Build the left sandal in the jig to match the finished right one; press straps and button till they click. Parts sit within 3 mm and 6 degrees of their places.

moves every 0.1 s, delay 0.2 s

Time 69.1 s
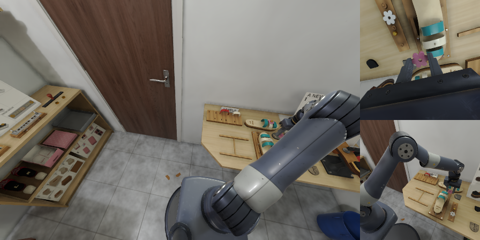C552 R646659343501600500402501519036e590556297

R488514505
R496513502
R500507499
R500502499
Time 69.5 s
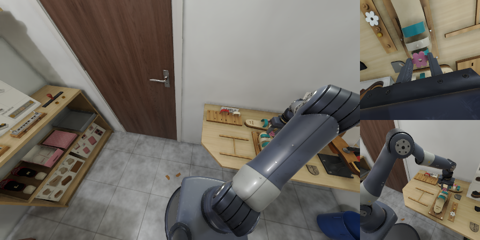C552 R640664346500600500402500520036e589556299

hold
hold
R499501495
R498502491
R498503489
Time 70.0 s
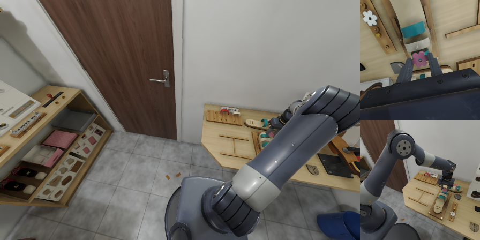C552 R640665346500600500402500520036e589556299

R497504489
R497505491499499500500
R498505494
R499506497
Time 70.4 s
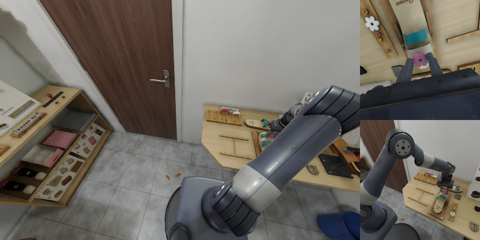C552 R639667342500600500402500520036e589555298

R500507498
R500507499
R500506500
R499504500
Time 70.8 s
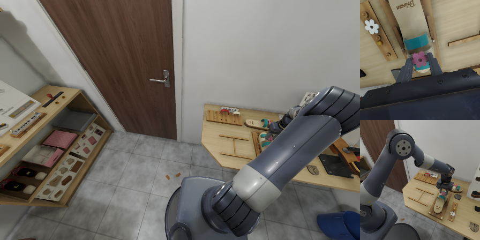C552 R639670341500600499402500519036e590557298

hold
hold
R500499499500500501511
hold
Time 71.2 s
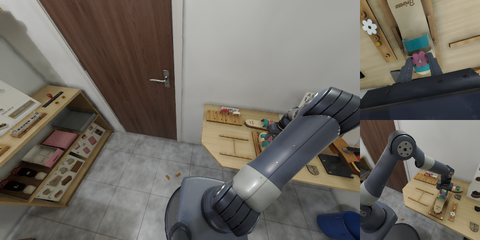C552 R639671341500600500402500519036e590557299

hold
hold
hold
hold
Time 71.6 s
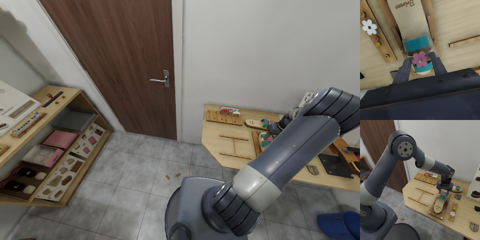C552 R639671341499600500402499519047e591557299

R500494499
R502486498500501499496
R510479492500504499500
R520477484500507500492
R532486477501510500500
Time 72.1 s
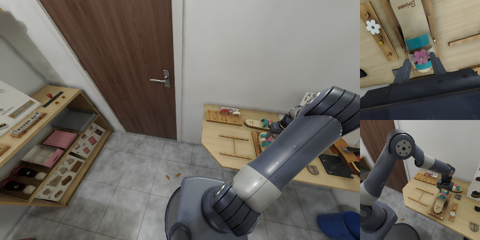C552 R641666339500600499402500521043e590555296

R538500472500511500493
R541510470500512500500
R537516473500511499500
R525525481500508499500
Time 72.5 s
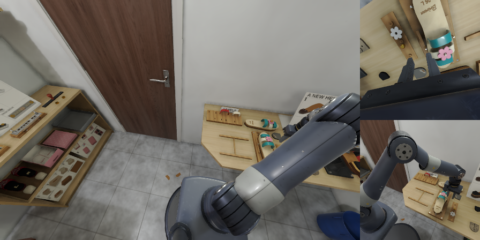C552 R656665328500600500407500537030e597558291

R514532489500505500500
R506526496
R501517499
R499508500500500499500
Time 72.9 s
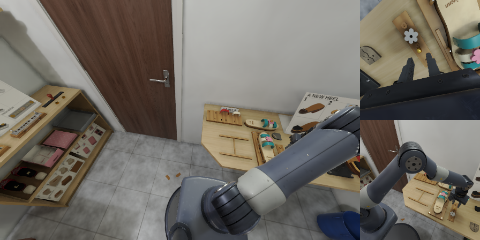C552 R664676323500600500410500545030e605566290

hold
hold
hold
R499504500
R500509500
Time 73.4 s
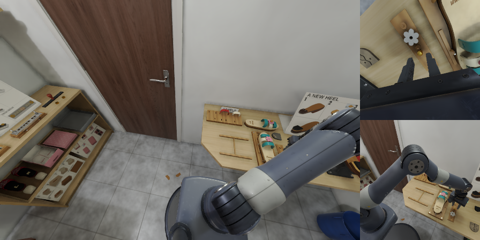C552 R664679323500600500411500545030e606568290

R500516499
R500520499
R499517500
R500511500
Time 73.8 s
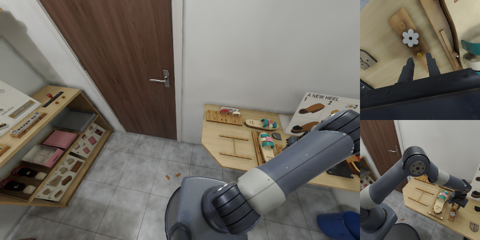C552 R664684323500600500410500545030e608571292

R499505499
hold
hold
R500499500500499500470
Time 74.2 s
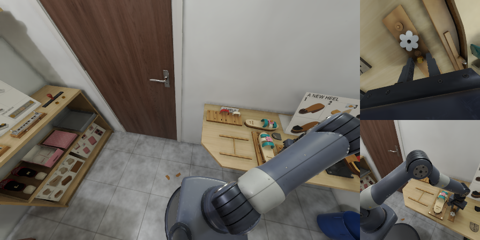C552 R664689323500600500410500545030e609573292

hold
hold
hold
hold
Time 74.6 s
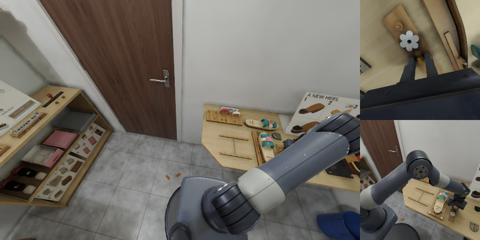C552 R664689323500600500410500544015e609574292

hold
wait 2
R499493500
R499484500
R499471500
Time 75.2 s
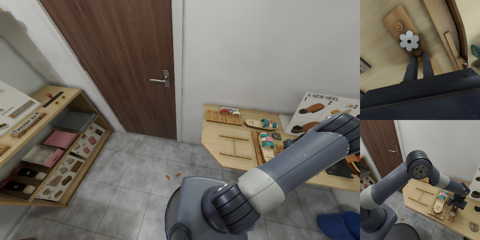C552 R664688323500600500410500544014e608573292

R498461500
R493454504500499500500
R486455511500496500500
R475464521500493500500
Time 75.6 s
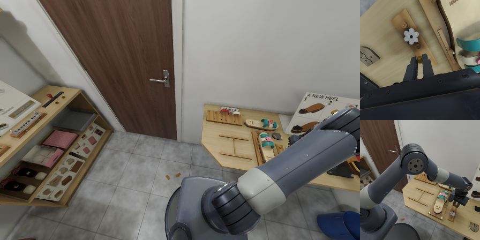C552 R663672324500600500410500543014e603564290

R466476528500490501500
R461483532500488501500
R461487532500488500500
R467498527500490500500
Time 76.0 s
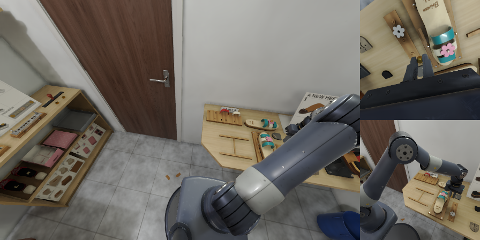C552 R650660335500600500405500530014e593555293

R476510520500493500500
R487515511
R495514503
R500508499
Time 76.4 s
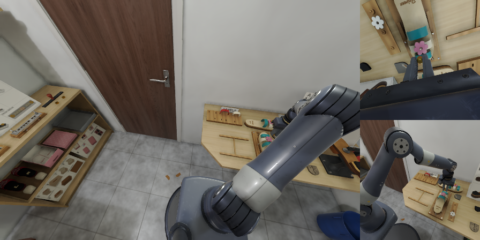C552 R639663344501600499402501520014e588555298

hold
hold
hold
R499501495
R498504492
